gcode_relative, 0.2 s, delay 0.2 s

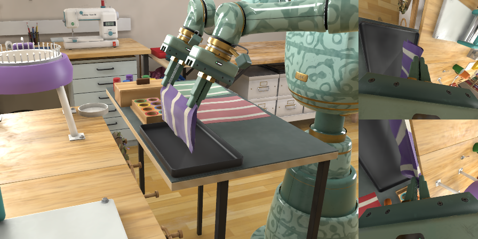R 615 13 163, 47 0 -88, 88 1 47, 7. L 618 206 163, 46 1 -89, 89 -1 46, 2. Base. Camera 936 944 427, -33 -87 -35, -93 35 1

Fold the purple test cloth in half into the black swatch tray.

T1 G91 G1 X11.1 Y0.5 Z-6.4 A0.1 B-1.7 C0.0 S4.8
T2 G91 G1 X11.5 Y0.2 Z-6.7 A-0.1 B-1.9 C0.0 S0.3
